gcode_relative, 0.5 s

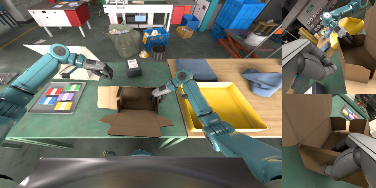R 432 -99 869, -10 2 -99, 3 100 1, 3, tips 15 37 123, 21 56 124, 4 56 121. L 510 180 999, 4 -34 -94, -10 93 -34, 0, tips 13 -50 121, 22 -51 125, 3 -52 125. Base. Head 0 54. Camera 132 0 1378, 58 0 -81, 0 -100 0

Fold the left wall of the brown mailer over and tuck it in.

T1 G91 G1 X6.4 Y1.5 Z-1.9 A0.2 B5.1 C1.5 S0.0
T1 M100 (thumb) 0.6 3.7 -2.5
T1 M100 (index) -0.2 -4.5 -2.0
T1 M100 (middle) 0.5 -3.6 -0.6
T2 G91 G1 X0.0 Y0.0 Z0.0 A0.0 B0.0 C0.0 S0.5
T2 M100 (thumb) 1.5 -4.5 -3.0
T2 M100 (index) 0.2 2.8 -1.5
T2 M100 (middle) 0.3 1.2 -0.4
